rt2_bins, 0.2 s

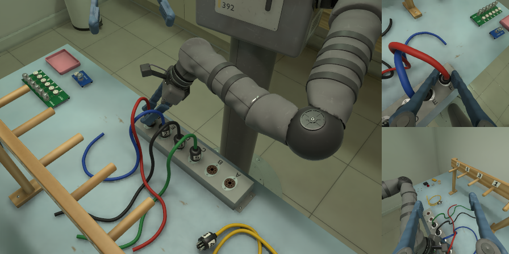R 426 -87 446, 61 64 -48, 76 -65 9, 124. L 356 -156 81, 31 -49 -82, -85 -53 0, 30. Camera 815 288 786, -53 -35 -77, -53 85 -1

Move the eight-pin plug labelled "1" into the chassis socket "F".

0 128 128 128 128 128 128 0 128 128 125 128 128 128 254
